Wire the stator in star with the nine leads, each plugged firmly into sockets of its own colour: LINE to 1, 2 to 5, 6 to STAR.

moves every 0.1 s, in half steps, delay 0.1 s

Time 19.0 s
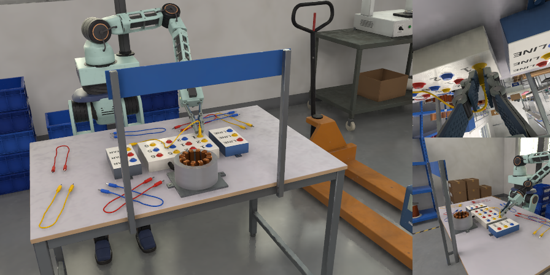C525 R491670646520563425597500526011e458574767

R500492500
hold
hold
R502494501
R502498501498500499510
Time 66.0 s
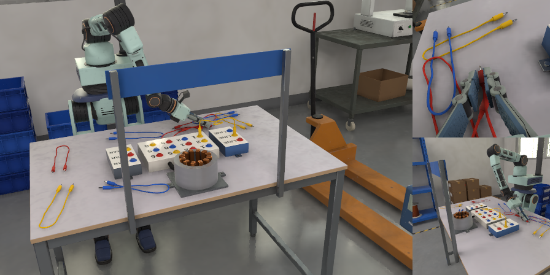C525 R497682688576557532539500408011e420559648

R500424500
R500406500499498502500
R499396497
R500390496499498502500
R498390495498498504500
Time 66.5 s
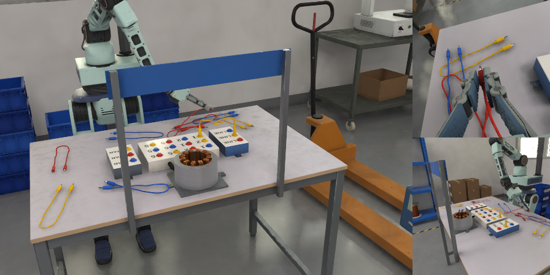C525 R497656687574559532540499408011e412533657

R498394495500498504500
R499398490499496506500
R496422478495490513500
R495448463490486522500
R494474447483484532500
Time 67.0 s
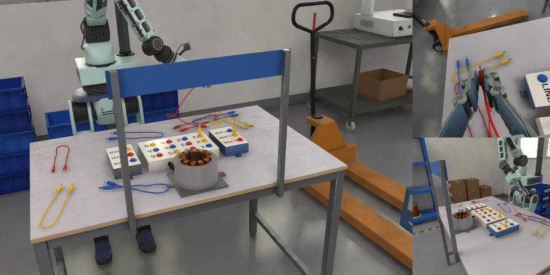C525 R496632682565569533546499411011e403511675

R491490441479480539500
R489496435476478541500
R487500432473478542500
R486500433469478540500
R485502435468478539500
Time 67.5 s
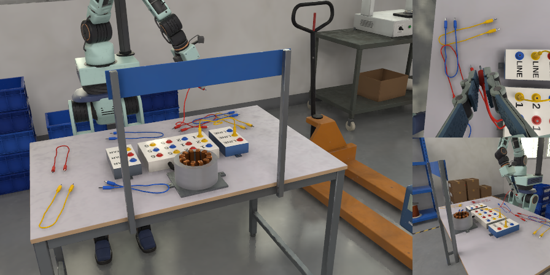C525 R493630666532591525561500421011e414509687

R487502436466478538500
R487504436464476537500
R483506439464476537500
R483506439461478534500
R484506437460478533500
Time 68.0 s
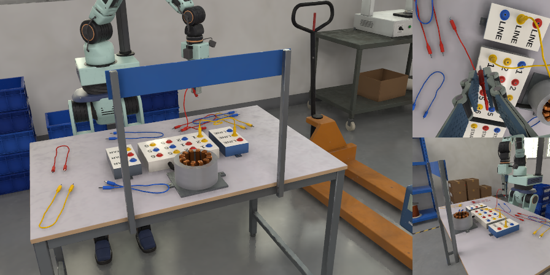C525 R488629647494599492578500437011e431515696

R483508439461478531500
R484522446463478526500
R485538456468482521500
R488560471476488515500
R493578483486492509500
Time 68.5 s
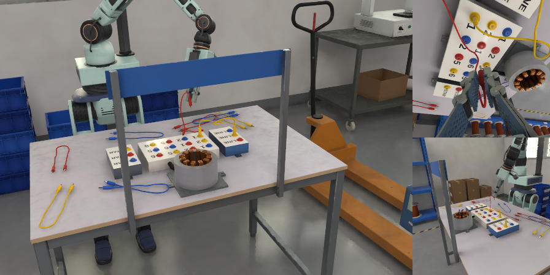C525 R485637633477589460587501451011e443523704

R497568494494496503500
R496546498497498501500
R497520501
hold
hold
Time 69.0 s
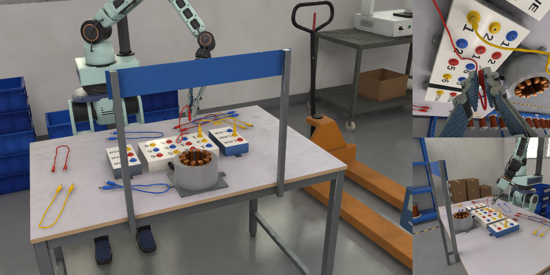C525 R484647632476587457588501453011e448529704

hold
hold
hold
hold
hold
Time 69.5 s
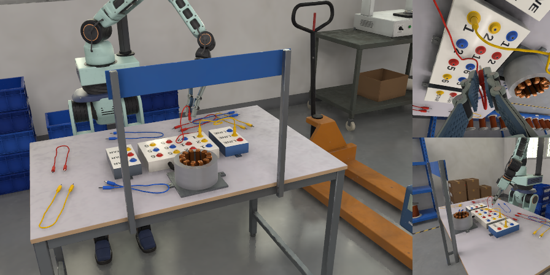C525 R484647632476587457588501453011e448529704

hold
hold
R505514498
R510530494498500499500
R514544491496500500500
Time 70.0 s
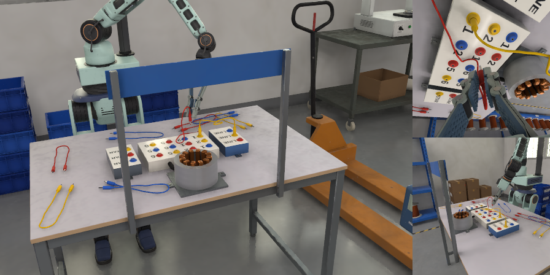C525 R485650632477587457588500453011e450532703

R514548491
R505544491
R495534488
R485526485
R479520484500500500500
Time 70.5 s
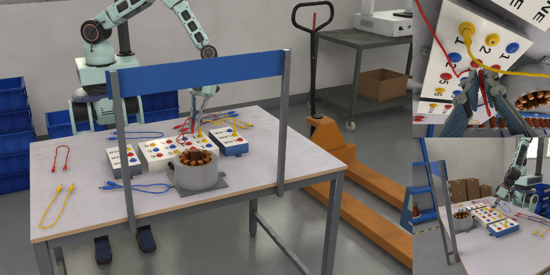C525 R486661629476586455588500453011e455539702

R480514487
R484510491
R493510496
R498510499
R500510500
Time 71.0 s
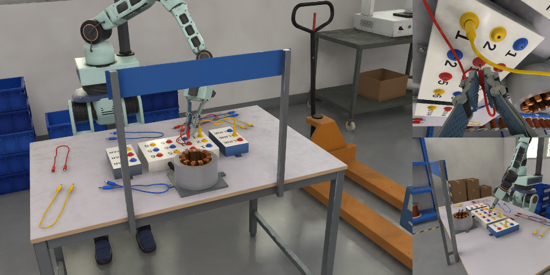C525 R482664627476586455588500453011e455540700

R500510500
hold
hold
hold
R502510501
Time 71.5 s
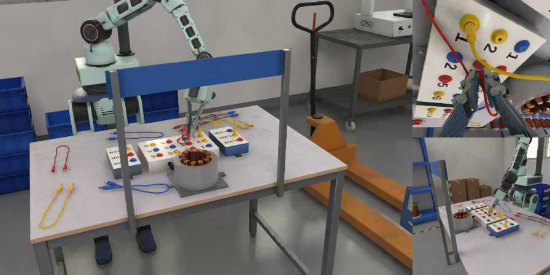C525 R482665627476586455588500453011e455541700

R501518503
R501524503
R501526503
R501526503
R501530503
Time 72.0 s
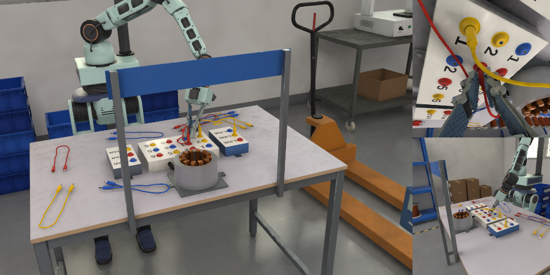C525 R482667627476585454588499453011e457544701

hold
R499516502
R500506500
R500496500
R500494500
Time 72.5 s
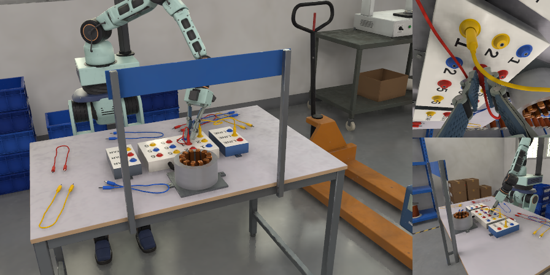C525 R482668627476586455588500453011e457544700

hold
hold
R499498502
R499500502499500502510
R500500500499500502509
hold
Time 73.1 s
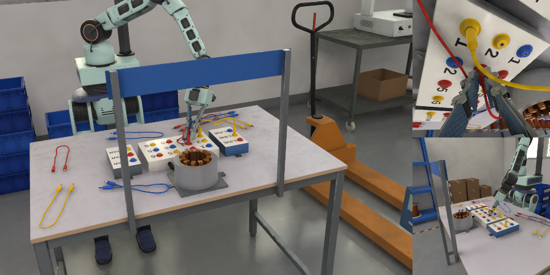C525 R482668627476586455588500453020e456544700

hold
R501500503500500500504
R502494505
R504482509
R509462516
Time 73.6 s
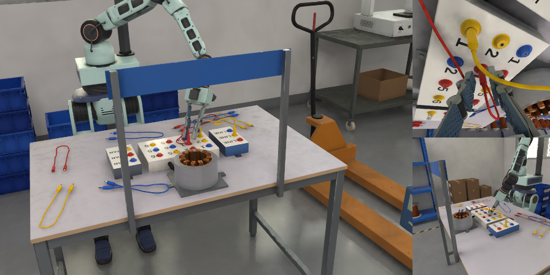C525 R483666628476586455588500453024e456542701

R514446525
R518426535
R520416538501500498500
R518420546506498497500
R514432555514494494500
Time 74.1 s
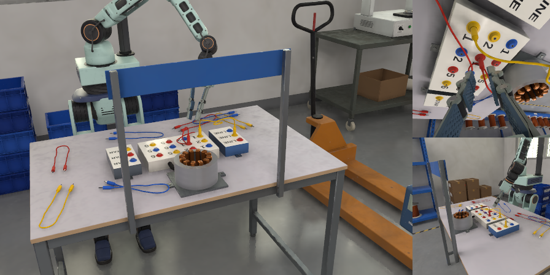C525 R488647638478587457589499454024e449529708

R510454567526490489500
R506476578538486484500
R504494582543484483500
R504504582544482481500
R503526565537486486500
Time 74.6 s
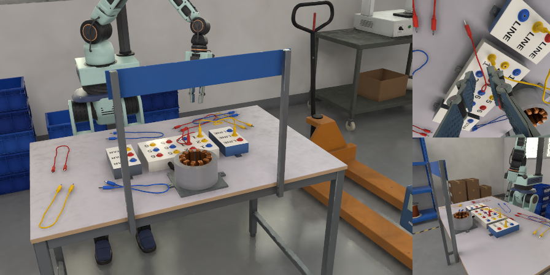C525 R489641658496599486594499467024e433515701

R503554545527490492500
R502584526516494495500
R499600511508498498500
R501596503e537552465
R500584500
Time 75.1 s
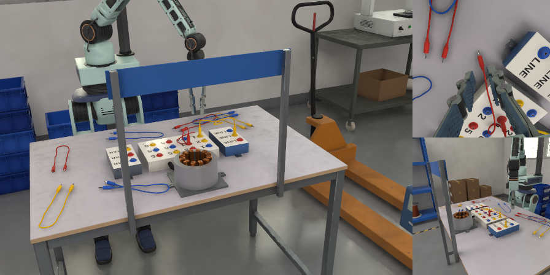C525 R490662665500600499596500471024e439525691

R500556500
R499532502
R500512500
hold
hold
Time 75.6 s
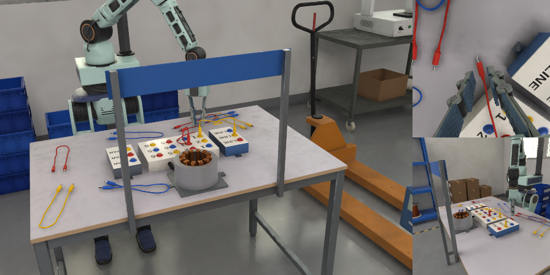C525 R490671665500600499596500471024e443530688

hold
R500508500
R500520500
R498530499
R498536499
R500534500
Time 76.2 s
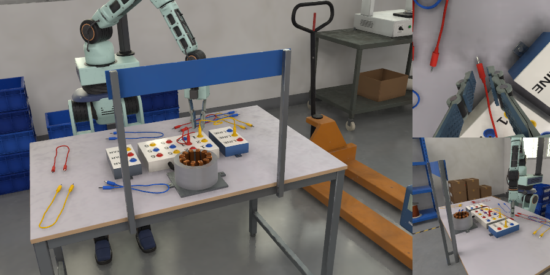C525 R489675665500600499596500471024e444533688

R500526500
R500516500
R498510499
R500504500
hold
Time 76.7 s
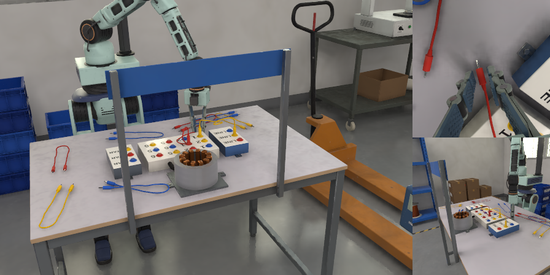C525 R489681665500600499596500471024e447537686

R500500500500500500476
hold
hold
hold
hold
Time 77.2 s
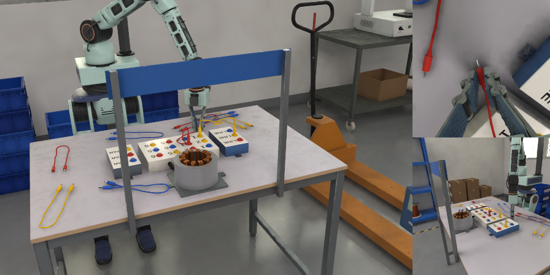C525 R489681665500600499596500471011e447537686

hold
hold
hold
R508494511500508500500
R515488526500518500500
R529486547500530500500
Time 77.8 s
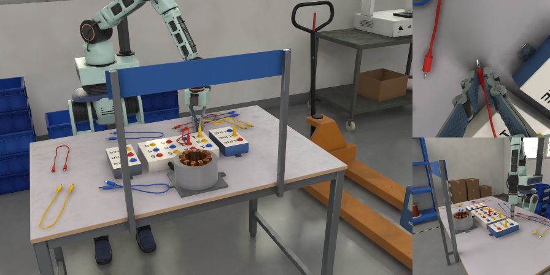C525 R490681667500600499594499467011e448536689

R538490561500540500500
R539504562500540500500
R533516552500534500500
R520520531500522500500
R507518513500510500500
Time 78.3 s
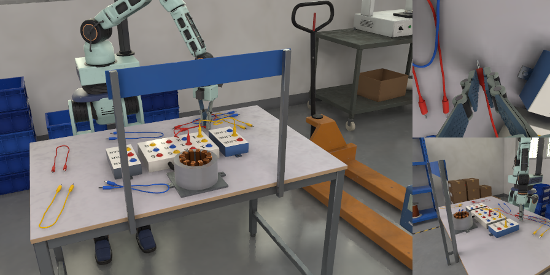C525 R500681681500600499579500439011e454539702

R503510504
hold
hold
hold
R502504501500500500513
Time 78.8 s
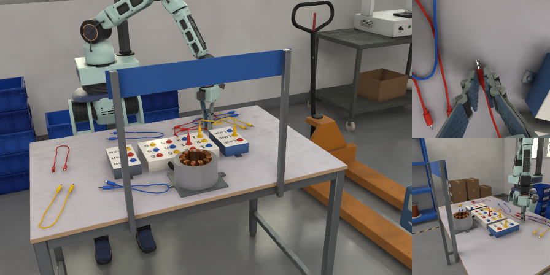C525 R500682682500600499577499436011e455539702

hold
hold
hold
R498500499
hold
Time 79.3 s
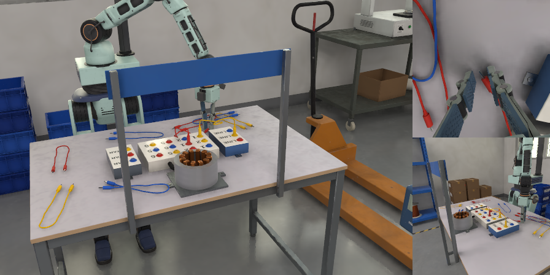C525 R500683682500600499577499436024e455540702

R500498500
R500490500
R500478500
R500458500503498499500
R499438497506498497506
